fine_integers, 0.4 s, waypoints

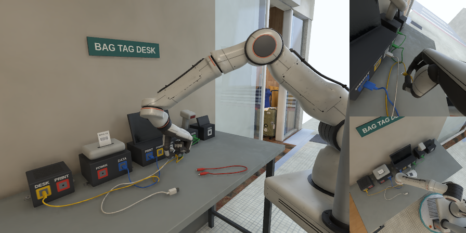R 464 435 901, 11 5 -99, 39 -92 0, 0, tips 24 56 153, 26 80 155, 9 64 89, -14 61 79, -31 59 72. Base. Camera -337 626 1268, 95 -23 -20, -25 -97 -5
46390,43511,90077,-30498,-6129,-1890,0,2447,5624,15326,2634,8028,15547,919,6403,8860,-1434,6102,7942,-3125,5940,7247,0,0,0

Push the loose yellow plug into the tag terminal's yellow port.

46982,43680,89819,-30485,-6185,-1885,0,2996,8112,13907,3117,5580,13979,917,6406,8852,-1470,6113,7916,-3050,5893,7305,-1,0,-1
